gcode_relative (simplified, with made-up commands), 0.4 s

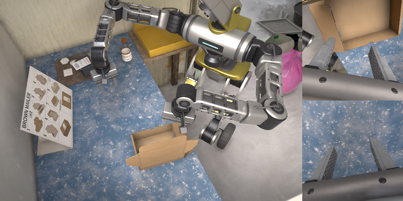R 454 -333 138, 0 -1 -100, 89 -45 0, 59. L 480 55 188, 5 -17 -98, 44 -88 18, 60. Base. Camera 887 305 975, -46 -40 -79, -60 80 -5

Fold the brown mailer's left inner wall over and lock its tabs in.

T1 G91 G1 X31.9 Y104.2 Z-9.4 A0.2 B0.1 C33.9 S45.9
T2 G91 G1 X-11.7 Y6.1 Z-6.9 A0.2 B-2.0 C-9.8 S59.9
